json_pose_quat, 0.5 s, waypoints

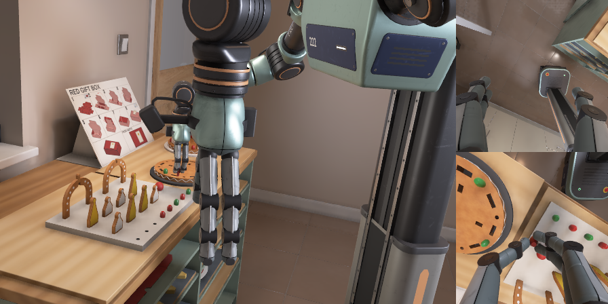R 328 -537 95, 0 0 -100, -7 100 0, 5, tips 0 -12 144, 12 10 146, -12 11 146. L 387 344 343, 0 0 -100, 0 -100 0, 126, tips 0 75 145, 12 -74 147, -12 -74 147. Base. Camera 478 825 573, -21 -93 -29, -98 19 10
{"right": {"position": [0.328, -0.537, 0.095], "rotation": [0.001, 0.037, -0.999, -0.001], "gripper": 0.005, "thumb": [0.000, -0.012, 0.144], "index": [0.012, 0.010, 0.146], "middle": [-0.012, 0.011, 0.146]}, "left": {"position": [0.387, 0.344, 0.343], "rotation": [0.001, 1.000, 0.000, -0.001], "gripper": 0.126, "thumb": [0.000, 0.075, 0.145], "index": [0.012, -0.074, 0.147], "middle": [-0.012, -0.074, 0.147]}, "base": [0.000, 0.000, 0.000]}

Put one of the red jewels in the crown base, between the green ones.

{"right": {"position": [0.300, -0.615, 0.073], "rotation": [0.000, 0.102, -0.995, -0.001], "gripper": 0.000, "thumb": [0.000, -0.007, 0.142], "index": [0.012, 0.005, 0.144], "middle": [-0.012, 0.007, 0.144]}, "left": {"position": [0.387, 0.344, 0.344]}}
